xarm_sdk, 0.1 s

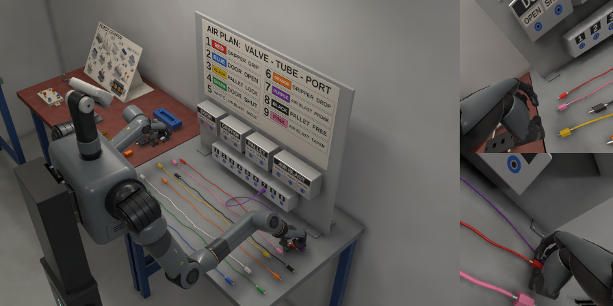R 619 -327 0, 3 -22 -98, 98 -18 7, 3, tips 17 31 107, 25 58 108, 6 44 69, -13 40 60. L 487 394 115, 1 -1 -100, -98 -21 0, 9, tips 17 -29 108, 25 -64 109, 6 -44 75, -13 -40 67. Base. Camera -334 -1164 1485, 47 61 -63, 79 -61 0
right.set_servo_cartesian([618.7, -326.7, 0.2, 175.9, 11.9, 79.0])
right.set_gripper_position(27)
right.move_thumb(17.3, 31.4, 106.7)
right.move_index(25.0, 58.0, 108.2)
right.move_middle(5.6, 43.9, 68.9)
right.move_ring(-13.2, 40.3, 60.2)
left.set_servo_cartesian([486.5, 394.3, 114.6, -179.7, -0.7, -78.1])
left.set_gripper_position(76)
left.move_thumb(17.2, -28.7, 107.6)
left.move_index(25.5, -63.7, 108.9)
left.move_middle(5.6, -43.7, 75.0)
left.move_ring(-13.1, -40.0, 66.5)
base.move(0.0, 0.0, 0.0)

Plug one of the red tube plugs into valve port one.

right.set_servo_cartesian([619.0, -327.8, -1.4, 171.8, 24.4, 77.2])
right.set_gripper_position(0)
right.move_thumb(18.2, 34.7, 105.6)
right.move_index(25.0, 54.0, 107.2)
right.move_middle(5.6, 43.9, 66.3)
right.move_ring(-13.2, 41.3, 57.6)
left.set_servo_cartesian([486.8, 394.1, 114.5, -179.6, -0.7, -78.0])
left.set_gripper_position(78)
left.move_thumb(17.3, -28.2, 107.4)
left.move_index(25.6, -64.3, 108.9)
left.move_middle(5.6, -43.7, 74.3)
left.move_ring(-13.2, -40.0, 65.7)
